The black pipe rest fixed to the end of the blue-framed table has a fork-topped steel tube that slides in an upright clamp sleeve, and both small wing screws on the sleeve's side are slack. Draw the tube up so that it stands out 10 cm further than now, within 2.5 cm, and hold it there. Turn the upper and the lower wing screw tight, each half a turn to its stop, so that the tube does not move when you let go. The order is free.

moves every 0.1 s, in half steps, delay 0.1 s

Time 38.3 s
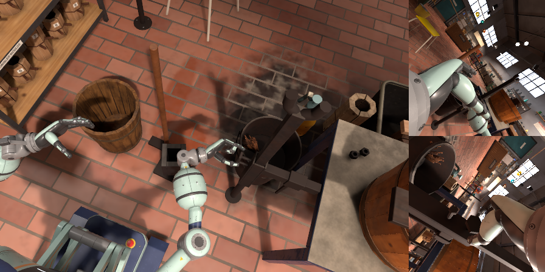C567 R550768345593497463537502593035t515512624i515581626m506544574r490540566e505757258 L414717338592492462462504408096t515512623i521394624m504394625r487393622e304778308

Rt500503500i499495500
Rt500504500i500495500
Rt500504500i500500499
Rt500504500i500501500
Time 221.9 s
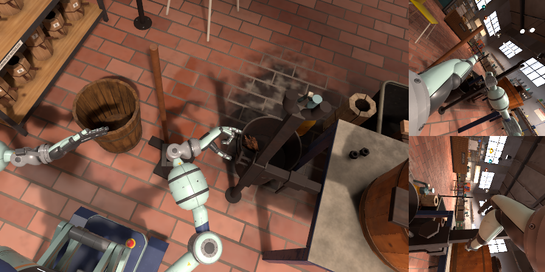C567 R540735345591536480535457583058t515497624i515597625m506544574r490540566e513740255 L421729328588500453453498412028t555396575i526360601m505346602r482355597e287724315

R492428486536496513500
R494430485535496511500
R493432483537496510500
R492434482537496510500
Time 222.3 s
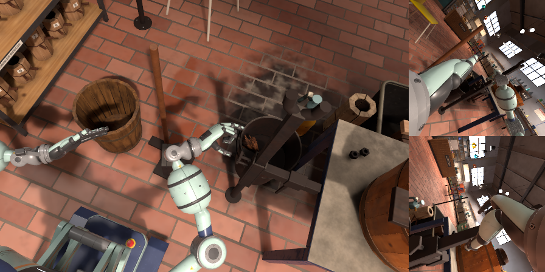C567 R538721342588548494538440571058t515497624i515597625m506544574r490540566e516736253 L421729328588500453453498412028t555396575i526360601m505346602r482355597e287724315

R492434482536496513500
R495434483536496513500
R497436482535496511500e502486499
R498438479535498511500
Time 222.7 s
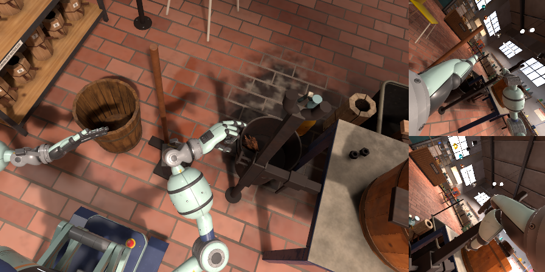C567 R536708339583556510542427555058t515497624i515597625m506544574r490540566e517734251 L421729328588500453453498412028t555396575i526360601m505346602r482355597e287724315

R497438477535498511500
R498440479536496513500
R500442478536496513500
R501444478536496513500
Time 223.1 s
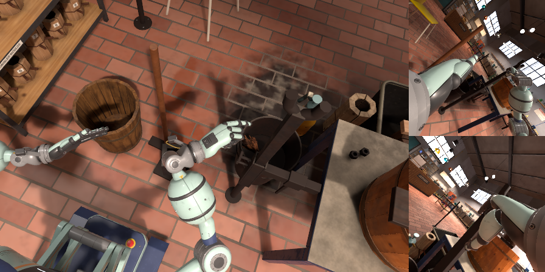C567 R536696336577558527548420536058t515497624i515597625m506544574r490540566e518732249 L421729328588500453453498412028t555396575i526360601m505346602r482355597e287724315

R503448477536498513500
R505450476536498513500
R506452478536498513500
R508452477535496516500e500498500
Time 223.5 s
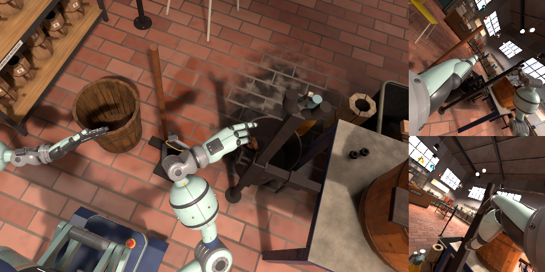C567 R537686332570557544556419517058t515497624i515597625m506544574r490540566e519731248 L421729328588500453453498412028t555396575i526360601m505346602r482355597e287724315

R508456477535496516500e500498500
R511456476535498516500
R512462477535498516500
R515462479535498516500
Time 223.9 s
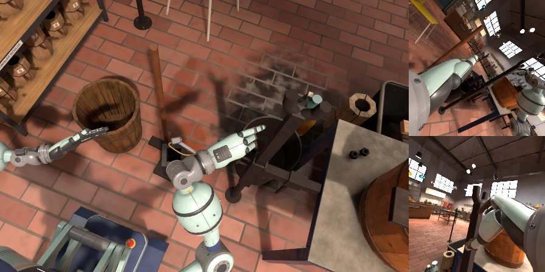C567 R539676328562552559565424499058t515497624i515597625m506544574r490540566e520730247 L421729328588500453453498412028t555396575i526360601m505346602r482355597e287724315

R517466478533498516500
R517470478534498518500
R519474479534498518500
R522476480534498518500
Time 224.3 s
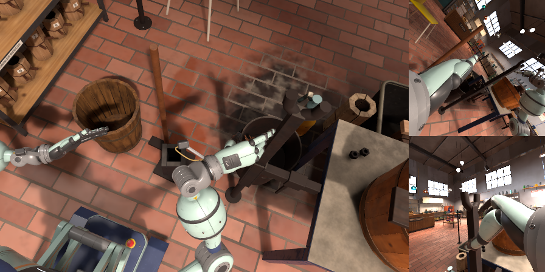C567 R542670325554543572574435483058t515497624i515597625m506544574r490540566e520731247 L421729328588500453453498412028t555396575i526360601m505346602r482355597e287724315

R524478481532498519500
R525484483533498521500e497512503
R525488483533498521500
R528490484531498522500
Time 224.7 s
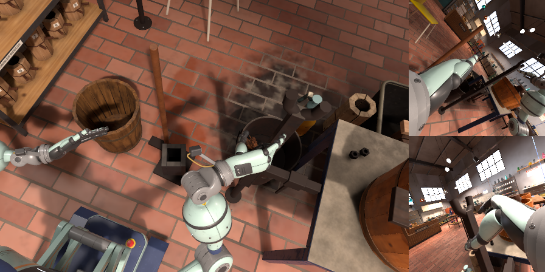C567 R547665322547533582583453472058t515497624i515597625m506544574r490540566e519732247 L421729328588500453453498412028t555396575i526360601m505346602r482355597e287723315

R531494485531500522500
R531498487531500522500
R532504489529500522500
R535508490530500524500
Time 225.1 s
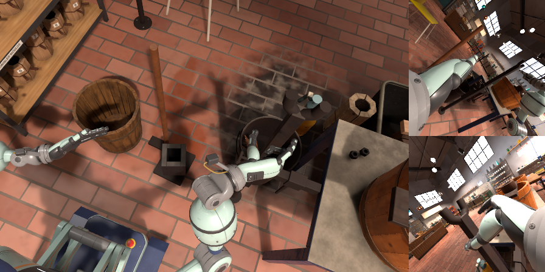C567 R553664320541521589590474465058t515497624i515597625m506544574r490540566e519735248 L421729328588500453453498412028t555396575i526360601m505346602r482355597e287723315

R532512493527500523500
R529512496524500520500e494514507
R523510497517500515500e495514504
R516508496511500511500
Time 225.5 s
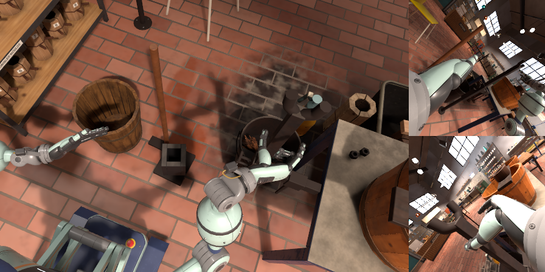C567 R560666319538511592593495463058t515497624i515597625m506544574r490540566e518738249 L421729328588500453453498412028t555396575i526360601m505346602r482355597e287723315

R507504497507500506500
hold
hold
hold
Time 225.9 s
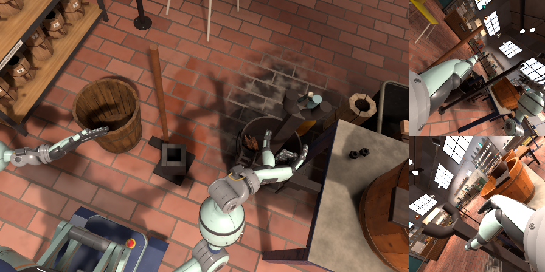C567 R562667319537508592593500463058t515497624i515597625m506544574r490540566e518739249 L421729328588500453453498412028t555396575i526360601m505346602r482355597e287723315

Rm500500501
Rt500498500i502502500m500501511r500499505
Rt500494500i504506500m499509532r499502527
Rt500492499i505508499m498537547r498529551
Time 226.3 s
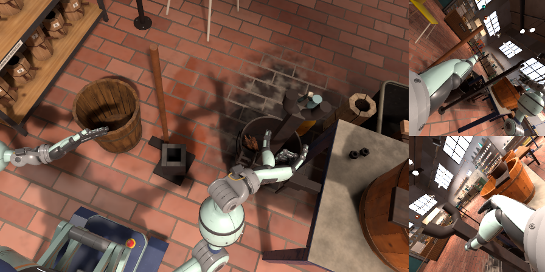C567 R562667319537508592593500463060t515496624i516598625m506543581r490539569e518739249 L421729328588500453453498412028t555396575i526360601m505346602r482355597e287724315

Rt500493499i504506499m498559539r498557550
Rm499553519r499558529
Rr500535507
Rm500511499r500517498
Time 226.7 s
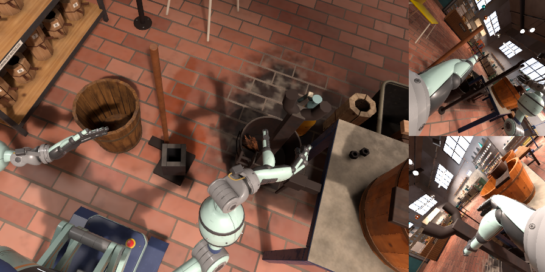C567 R562667319537508592593500463096t515488623i521605624m504601626r488594624e518739249 L421729328588500453453498412028t555396575i526360601m505346602r482355597e287724315

Rr500510498
hold
R503498507t500508501i500497501m500496500r500497499
R510498524t500510501i500495501m500495499r500495500
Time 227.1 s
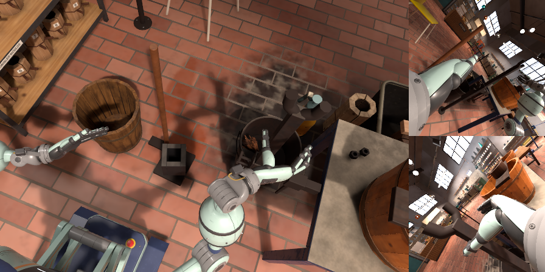C567 R562667319537508592593500463096t515488623i521605624m504606626r488606621e518739249 L421729328588500453453498412028t555396575i526360601m505346602r482355597e287724315

R515496541m500496500r500495500
R519496550t500506500i500495500m500495500r500495500
R523496553t500506500i500495500m500494500r500495500
R522496552t500507500i500495500m500495500r500495500
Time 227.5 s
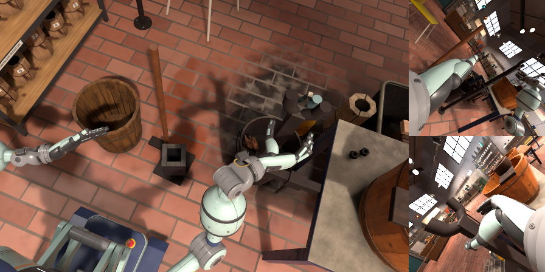C567 R565666328537509592593500463085t515499624i521598625m504600625r488599621e515736253 L421729328588500453453498412028t555396575i526360601m505346602r482355597e287723315

R520494546t500507500i501495500m500495500r500494500
R515494539t500508500i501495500m500495500r500495500e485472521
R512494529t500507500i500495500m500495500r499495500
R509494520t500506500i500495500m500495500r499495500
